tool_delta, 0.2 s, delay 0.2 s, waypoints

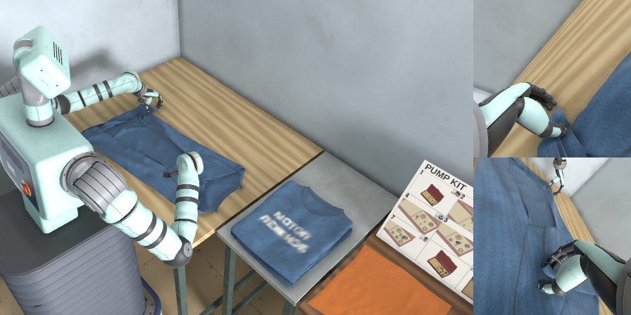R -115 1148 1066, 0 100 0, 2 0 100, 32, tips 13 17 104, 18 62 105, 4 62 105. L -307 1161 1498, -1 100 0, -72 -1 -69, 37, tips 13 -15 105, 18 -64 105, 4 -64 105. Base. Camera 1174, 3 69 72, 100 -5 0

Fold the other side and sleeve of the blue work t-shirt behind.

R500500499500500500499t500500500i500499500m500500500 L500500499500500500499t500500499i500500500m500500500 B500500499
